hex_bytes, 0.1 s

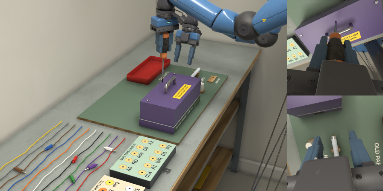R 185 727 1786, -18 91 -38, -91 0 42, 50. L 89 596 1583, 0 100 0, 86 0 51, 30. Base. Camera 873, 1 45 89, 100 -2 0

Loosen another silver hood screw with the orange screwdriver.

8008008008008008007777807918047F8804A8CFF1800800800
